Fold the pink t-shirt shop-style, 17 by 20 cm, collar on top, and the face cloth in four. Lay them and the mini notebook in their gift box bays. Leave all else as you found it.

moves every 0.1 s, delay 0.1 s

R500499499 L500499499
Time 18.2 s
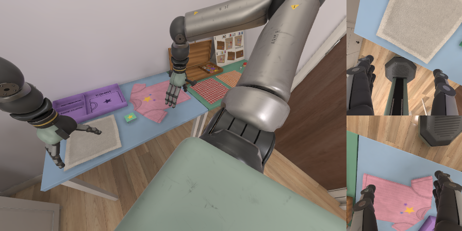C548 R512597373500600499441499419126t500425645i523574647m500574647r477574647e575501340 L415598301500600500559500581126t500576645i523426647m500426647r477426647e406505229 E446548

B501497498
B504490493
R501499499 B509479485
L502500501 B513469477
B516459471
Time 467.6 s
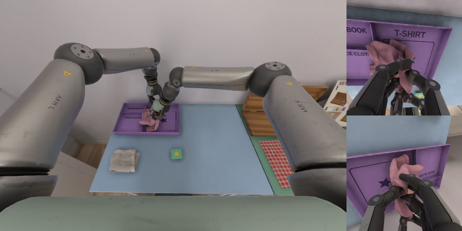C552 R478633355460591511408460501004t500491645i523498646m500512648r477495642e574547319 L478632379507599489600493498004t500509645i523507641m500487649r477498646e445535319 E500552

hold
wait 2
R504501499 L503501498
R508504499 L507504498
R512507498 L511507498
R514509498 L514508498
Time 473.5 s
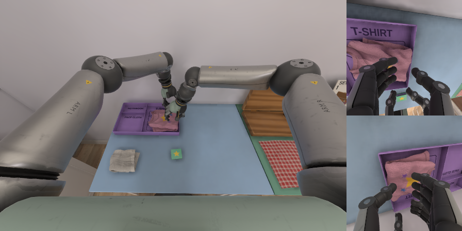C552 R504636355473596511404473501033t500474645i523524646m500524646r477524647e587543316 L503636378521597489598479498032t500525645i523476647m500476646r477476646e456542319 E500552

R499499498 L498499498
L498499498
R499499499
hold
hold
R495499497500500501500t500498500i500502500m500502500r500502500 L494496497501499499500t500503500i500497500m500498500r500498500
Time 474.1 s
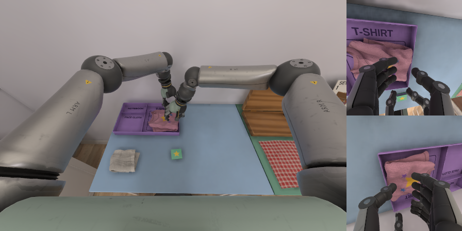C552 R503636354473596510404473501033t500474645i523524646m500524646r477524647e587543316 L503636378521597489598479498032t500525645i523476647m500476646r477476646e455542319 E500552

R491498496499499502500t500495500i500506500m500506500r500505500 L488492497t500506500i500494500m500494500r500494500
R486497494499499503500t500491500i500509500m500509500r500509500 L481488498502499498500t500509500i500491500m500491500r500491500
R483496492499499503500t500489500i500511500m500511500r500511500 L477486498503499497500t500511500i500489500m500489500r500489500
R479497491498499504500t500488500i500512500m500512500r500512500e492502503 L473485498504499497500t500510500i500490500m500490500r500490500
R477498490498499505500t500487500i500512500m500512500r500512500e490503502 L471485497505499497500
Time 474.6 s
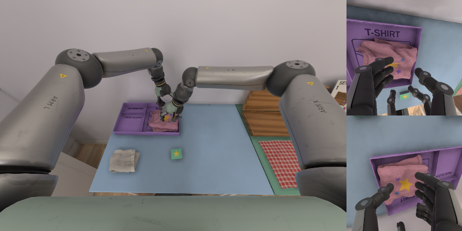C552 R496635351467594508406467500053t500464645i523535646m500535647r477535647e585545317 L493630378525597494597475499052t500535645i523465647m500465647r477465646e438537319 E500552

R476499490498499504500t500487500i500512500m500512500r500512500 L469485497505499497500
R475499489498499504500t500487500i500511500m500511500r500512500 L469487497504499497500
R471501489498499504500i500508500m500508500 L470488497503500497500
R469504488498500504500 L469491496502500497500
R467506487498500503500 L468491496502500497500
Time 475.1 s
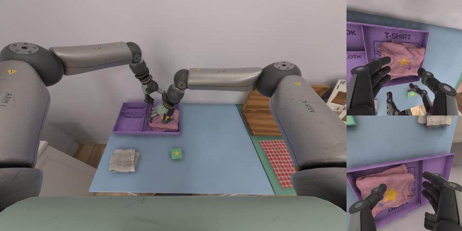C552 R481635346460592503408460501082t500450645i523549647m500549647r477549647e577547319 L477623377530595502595470498059t500539645i523462647m500462646r477462646e416533314 E500552

R469508488498499503500 L467491495503499497500
R475510490498499503500 L467493494503499497500
R482512492499500503500 L468496494502500497500
R491515495e490511500 L472497495
R498517498500500501500e495509499 L476498496501500500500
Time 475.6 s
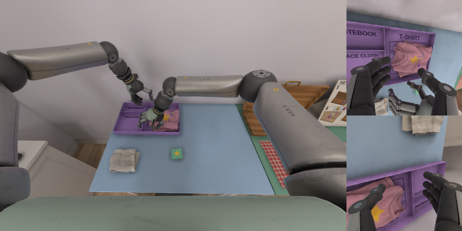C552 R469642342457590501410457501084t500449645i523550647m500550647r477550647e569554320 L460621375535594506594465498059t500539645i523462647m500462646r477462646e401532306 E500552

R501516499e497509499 L481499497
R501515498e497510499 L485500496
R500507499 L492498498
hold
hold
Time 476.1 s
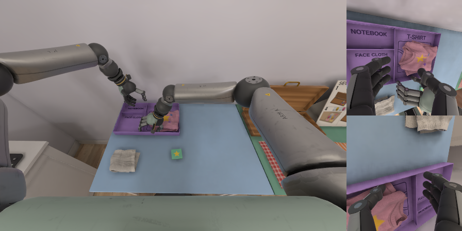C552 R468648341456590500410456501084t500449645i523550647m500550647r477550647e568558319 L452621375535594507594465498059t500539645i523462647m500462646r477462646e396532303 E500552

R502499499
hold
L501499498
R501499499
R502499499
hold
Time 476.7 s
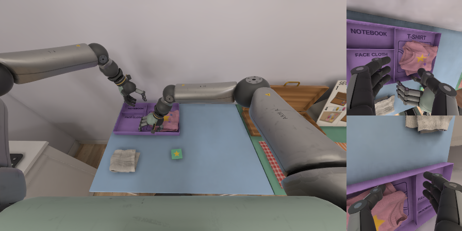C552 R469648342456590500410456501084t500449645i523550647m500550647r477550647e568558319 L452621375535594507594466498059t500539645i523462647m500462646r477462646e396533303 E500552

hold
hold
R502500499
R502502499
R503505499
R504507500
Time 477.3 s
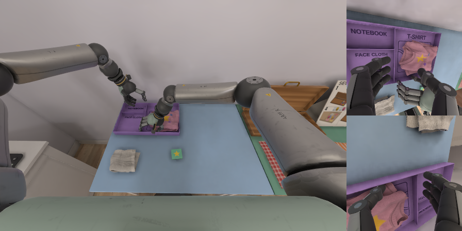C552 R469649342456590500410456501084t500449645i523550647m500550647r477550647e568559319 L452621375535594507594466498059t500539645i523462647m500462646r477462646e396532303 E500552

R505507500
R505506499
R504505498
R503504499
R501502500
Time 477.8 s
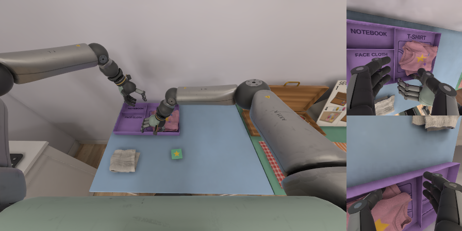C552 R471652342456590500410456501084t500449645i523550647m500550647r477550647e569560319 L452621375535594507594466498059t500539645i523462647m500462646r477462646e396532303 E500552

R500500501
R498498503 L501499499
R498498505
R498498505
R498499505
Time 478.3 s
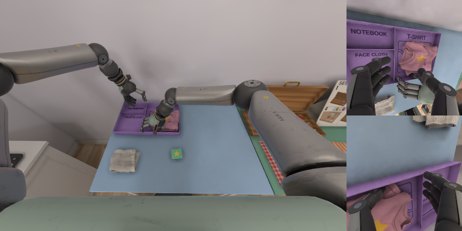C552 R470653344456590500410456501084t500448645i523550647m500550647r477550647e568561319 L452621375535594507594466498059t500539645i523462647m500462646r477462646e396533303 E500552

R498498506
R498498506
R498498506
R499499504
R500498503
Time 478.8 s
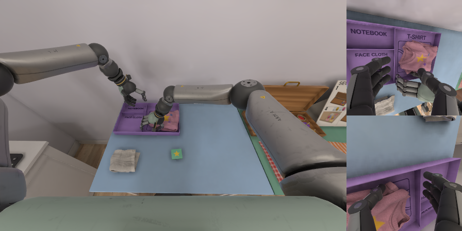C552 R468653347456590500410456501084t500448645i523550647m500550647r477550647e565561319 L452621375535594507594466498059t500539645i523462647m500462646r477462646e396533303 E500552

R500498502
hold
hold
hold
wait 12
R498499500
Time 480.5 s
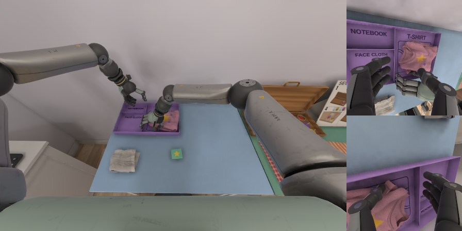C552 R468652348456590500410456501084t500448645i523550647m500550647r477550647e565560319 L452621375535594507594466498059t500539645i523462647m500462646r477462646e396533303 E500552

R496499500
R496499499
R497498499
R498494497
R499490496
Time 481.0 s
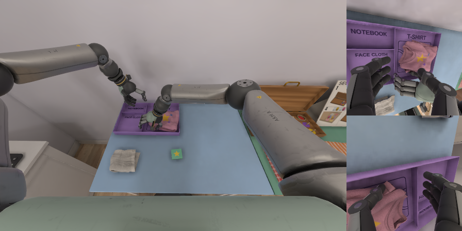C552 R466652348456590500410456501084t500448645i523550647m500550647r477550647e563560319 L453621375535594507594466498059t500539645i523462647m500462646r477462646e397532303 E500552

R500488496
R501488496
R501489496
R501489496e500492501
R501489496
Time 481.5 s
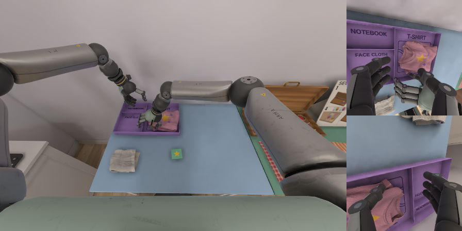C552 R466646347456590501410456501084t500448645i523550647m500550647r477550647e564557319 L452621375535594507594466498059t500539645i523462647m500462646r477462646e396532303 E500552

R502489496
R502490497
R502491498
R502493498
R503494498
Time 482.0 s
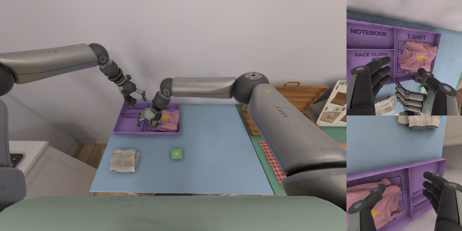C552 R466641346456590501410456501084t500448645i523550647m500550647r477550647e565554320 L452621375535594507594466498059t500539645i523462647m500462646r477462646e396533303 E500552

hold
hold
hold
R505496498500500499500t500501500i500499500m500499500r500499500 L495500491500500501500t500498500i500502500m500502500r500502500
R511493496500500498500 L489501483499500502500t500495500i500505500m500505500r500505500
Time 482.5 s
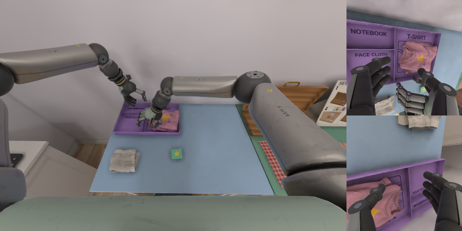C552 R467640345457590500410457501084t500449645i523550647m500550647r477550647e566553320 L452621373534594506594466498059t500539645i523462647m500462646r477462646e395532302 E500552

R516489495500499497500 L483502475499500503500
R520487494500499496500 L480503469499500504500t500495500i500505500m500505500r500505500
R525485493500499495500 L477504465499500505500t500498500i500501500m500501500r500501500
R529485493501499495500 L476505462499500506500t500490498i500505499m500505499r500505499
R531486493501499495500e518483498 L478506461499500506500t500498500i500502500m500502500r500502500
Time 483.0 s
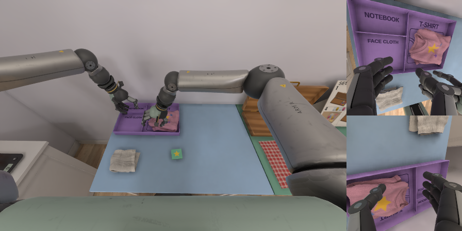C552 R479634343464593501407464500082t500449645i523549647m500549647r477549647e574547319 L440624357527596505596474498048t500533644i523467647m500467646r477467646e384532292 E500552

R532488491500499495500 L480505463499500506500t500495500i500503500m500503500r500503500
R533490491500499494500 L482506463499500506500t500502501i500500501m500500501r500500501
R535492491500499494500 L485508464498500505500
R537494490500498495500 L488508465498500504500
R538496490500498496500 L490507465499500504500e489501483
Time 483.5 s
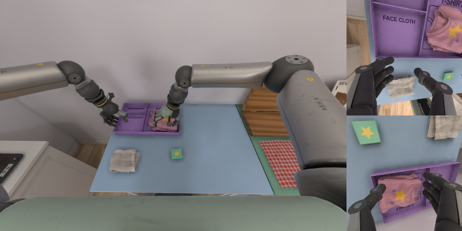C552 R495630339472596501404472498082t500449645i523549647m500549647r477549647e583541318 L431628340518598503598482499045t500531645i523469647m500469647r477469647e376534283 E500552

R540497489500499496500e526491491 L491508464499500503500
R541496489500499496500 L492508464499500503500
R543496489500498495500 L492509465499500503500
R544497488500498495500 L493510466499500503500
R545498487500498496500 L493511466499500503500
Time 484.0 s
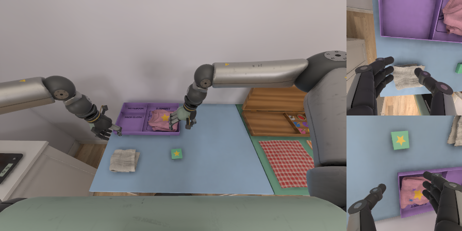C552 R519627333481598500402481494082t500449645i523549647m500549647r477549647e602536311 L425633319512599502599488499045t500532645i523469647m500469647r477469647e367537270 E500552

R546498487500498496500e530495483 L494511468499501503500
R546498487500499496500e530494481 L496512470499501503500
R546498487500499496500e530495479 L496513472499500503500
R545499487500498496500e526498479 L496514475499499503500
R543499488500498496500e524498479 L497515479499500503500
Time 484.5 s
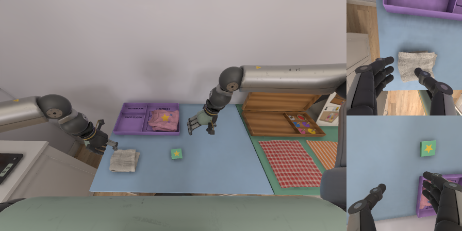C552 R544627326487599500401487491082t500449645i523549647m500549647r477549647e619534300 L422640304507600500600493499045t500532645i523469647m500469647r477469647e364542262 E500552

R539500488500498496500 L498516483
R535499489500498497500e519495480 L499516487500500501500
R528500490500498497500e514491484 L500514490500500501500
R521499492500498498500e509493488 L500511493500500501500e500507502
R512499496 L500506496
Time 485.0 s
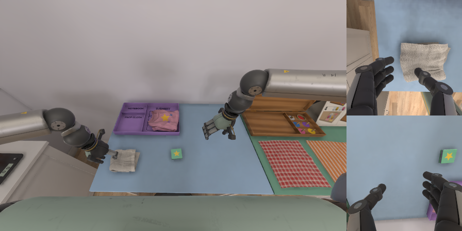C552 R561627321492600500401492487082t500449645i523549647m500549647r477549647e628532289 L421648298504600500600496499045t500532645i523469647m500469647r477469647e363545262 E500552

L500502498
R500500499
hold
hold
hold
L501499500
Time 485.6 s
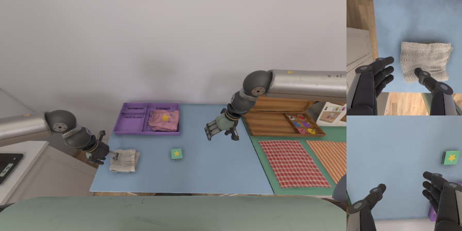C552 R562627321493600500401493487082t500449645i523549647m500549647r477549647e629532289 L421649298504600500600496499045t500532645i523469647m500469647r477469647e363546262 E500552

L502499501
hold
hold
hold
L501501499
L501504499
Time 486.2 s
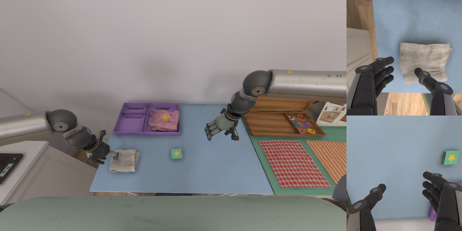C552 R562627321493600500401493487082t500449645i523549647m500549647r477549647e629532289 L421649298504600500600496499045t500532645i523469647m500469647r477469647e363546262 E500552

L502508500500500499500
L502510500
L501511499500500499500e500508500
L501511499501500499500
L502511499501500499500
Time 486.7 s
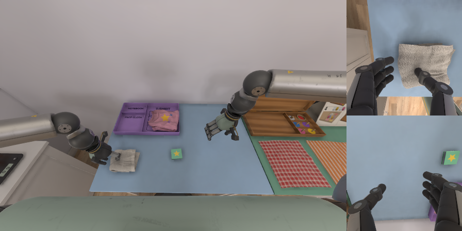C552 R562627321493600500401493487082t500449645i523549647m500549647r477549647e629532289 L422653298505600499600495499045t500532645i523469647m500469647r477469647e364548263 E500552

L502511499
L501509499
L501506500t500501500
hold
hold
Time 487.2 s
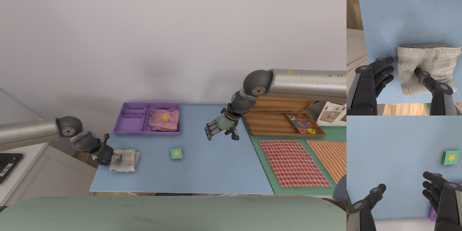C552 R562627321493600500401493487082t500449645i523549647m500549647r477549647e629532289 L423658298506600500600494499044t500531644i523469647m500469647r477469647e364550264 E500552

L500501499t500502501
Lt500503501
Lt500500501i500503500m500502500r500502500
Lt500496501i500506500m500506500r500505500
Lr500505500
Lt500496501i500506500m500506500r500505500
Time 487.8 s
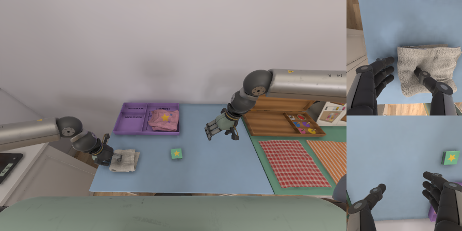C552 R562627321493600500401493487082t500449645i523549647m500549647r477549647e629532289 L423658298507600500600493499042t500531645i523471647m500470647r477470647e364550264 E500552

Lt500495500i500506500m500506500r500505500
Lt500494500i500506500m500506500r500505500
Lt500499500i500506500m500506500r500505500
Li500506500m500506500r500505500
Li500506500m500506500r500505500
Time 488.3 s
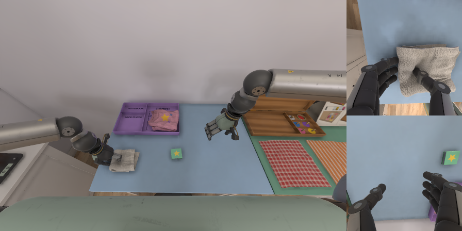C552 R562627321493600500401493487082t500449645i523549647m500549647r477549647e629532289 L423658299507600500600493499030t500528645i523480647m500480647r477478647e364550264 E500552

Li500506500m500506500r500505500
Li500506500m500506500r500505500
Li500506500m500506500r500505500
Li500507500m500506500r500505500
Li500507499m500506499r500505500
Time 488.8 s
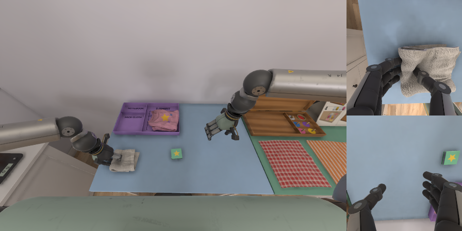C552 R562627321493600500401493487082t500449645i523549647m500549647r477549647e629532289 L423658299507600500600493499023t500529645i523488647m500488647r477485647e364550264 E500552

Li500507499m500507499r500505500
Li500507499m500506499r500505500
Lm500506500r500505500
Li500505500m500506500r500506500
Li500504500m500506500r500506500
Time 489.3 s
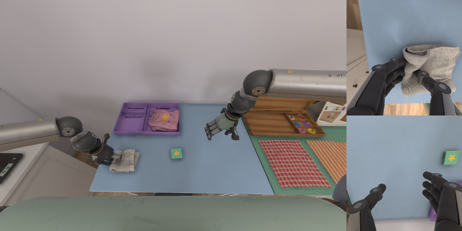C552 R562627321493600500401493487082t500449645i523549647m500549647r477549647e629532289 L423658299507600500600493499017t500529645i523496647m500494647r477492647e364550264 E500552

Lr500506500
Li500502499m500504498r500501499
Lt500488497i500506497m500508496r500505497
Lt500478492i500511494m500513493r500509494
Lt500471489i500514493m500516492r500513494
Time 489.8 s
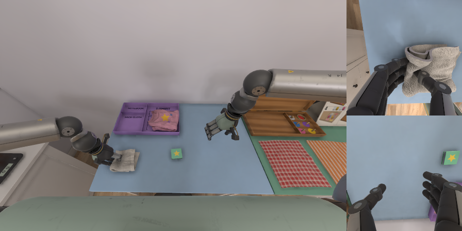C552 R562627321493600500401493487082t500449645i523549647m500549647r477549647e629532289 L423658299507600500600493499013t500528645i523500646m500498647r477498646e364550264 E500552

hold
hold
Lm500514493
Lr500506497
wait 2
L501497498499500500500
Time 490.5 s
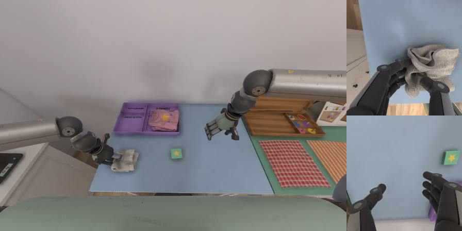C552 R562627321493600500401493487082t500449645i523549647m500549647r477549647e629532289 L423658299506600500600494499006t500523644i523507643m500499646r477504643e364550264 E500552

L502491498
L503484499500500500500t500477490
L505478499
L506473500
L507470501m500515493
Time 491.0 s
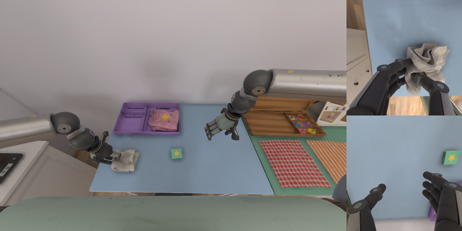C552 R562627321493600500401493487082t500449645i523549647m500549647r477549647e629531289 L425650298507600500600493499006t500522644i523507643m500499646r477505643e364548263 E500552

L507470502
L505472503
L503474505
L501477507500500501500
L499478511500500502500
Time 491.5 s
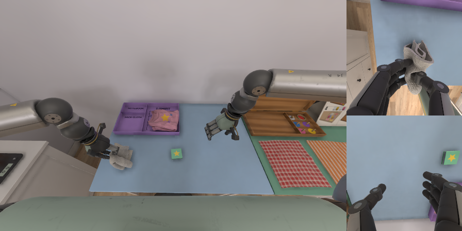C552 R562627321493600500401493487082t500449645i523549647m500549647r477549647e629531289 L427636301507600500600493499006t500522644i523507643m500499647r477505643e364544263 E500552

L497479515500500502500
L495480519500500502500e507485512
L493482521499500502500e509479514
L492484522500500503500e509479514
L492487521e508484511
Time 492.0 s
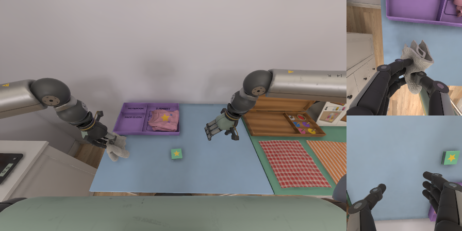C552 R562627321493600500401493487082t500449645i523549647m500549647r477549647e629532289 L424625311503600499600497499006t500522644i523507643m500498647r477505643e366537268 E500552

L493490518500500501500r500506497e506490509
L494493515500500501500e505493508
L496497507
hold
hold
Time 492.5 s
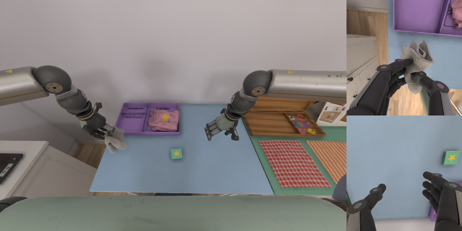C552 R562627321493600500401493487082t500449645i523549647m500549647r477549647e629532289 L421622318500600499600500499006t500522643i523507643m500498647r477505643e369532272 E500552

hold
hold
hold
hold
hold
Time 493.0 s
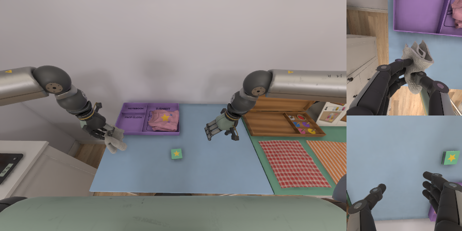C552 R562627321493600500401493487082t500449645i523549647m500549647r477549647e629532289 L421622318500600500600500499006t500522643i523507643m500498647r477505643e369532272 E500552

hold
hold
hold
hold
hold
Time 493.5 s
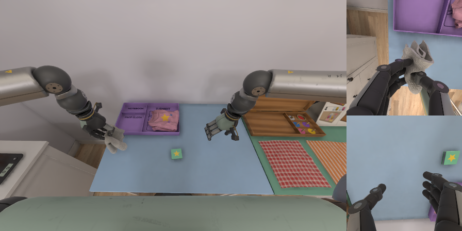C552 R562627321493600500401493487082t500449645i523549647m500549647r477549647e629532289 L421622318500600500600500499006t500522643i523507643m500498647r477505643e369532272 E500552

hold
hold
hold
hold
L499496505
L498493512
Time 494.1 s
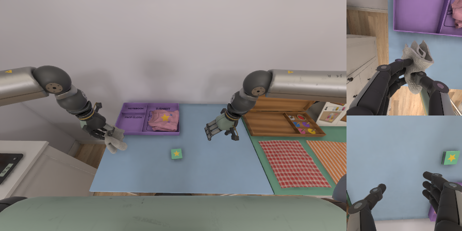C552 R562627321493600500401493487082t500449645i523549647m500549647r477549647e629532289 L421622318500600500600500499006t500522643i523507643m500498647r477505643e369532272 E500552

L497491520e508489511
L497490524e511484513
L496490529e513486516
L495492531e514491518
L495495533
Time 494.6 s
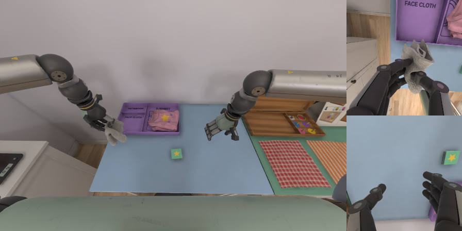C552 R562627321493600500401493487082t500449645i523549647m500549647r477549647e629532289 L419618332500600499600500499006t500522643i523507643m500498647r477505643e374525279 E500552

L496498533
L496499533
L496499534
L497499531
L497498528
